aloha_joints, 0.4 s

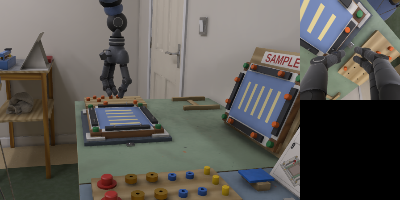R joints 113 10 -110 111 -68 16 52, 626 107 83, -1 -1 -100, -75 66 0, 23, tips 0 -25 178, 15 21 178, -15 20 178. Torso joints 624. Base. Camera 721 -1117 339, 3 97 -23, 100 -2 3
[1.971, 0.169, -1.920, 1.936, -1.180, 0.276, 0.901, 0.15, 0.000, -0.025, 0.178, 0.015, 0.021, 0.178, -0.015, 0.020, 0.178, 0.624, 0.000, 0.000, 0.000]

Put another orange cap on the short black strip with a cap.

[1.948, 0.066, -1.950, 1.716, -1.172, 0.319, 0.795, 0.13, 0.000, -0.023, 0.177, 0.015, 0.021, 0.178, -0.015, 0.021, 0.178, 0.624, 0.000, 0.000, 0.000]
